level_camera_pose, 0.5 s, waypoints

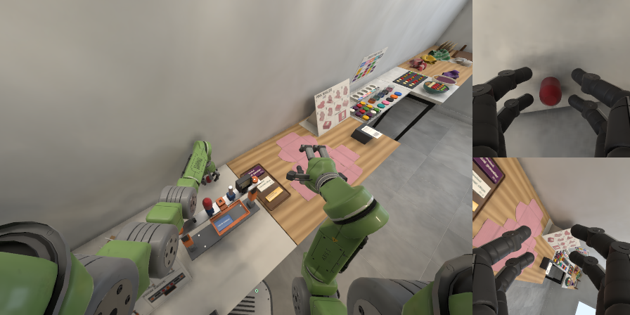R 224 417 334, 6 50 86, 1 -87 50, 45, tips 18 -31 147, 18 31 147, -18 31 147, -18 -30 147. L -156 824 517, 0 100 0, -91 0 -41, 45, tips 18 31 147, 18 -30 147, -18 -30 146, -18 30 146. Base. Camera 1667, 0 77 64, 100 0 0
R556604333506550586501413550045t500500500i500500500m500500500r500500500 L461706379500600500409500459045t500500500i500500500m500500500r500500500 B500500500

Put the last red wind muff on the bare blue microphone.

R556604334506550586501413550045t500501500 L461711379500600500409500459045t500499500m500500501r500499500
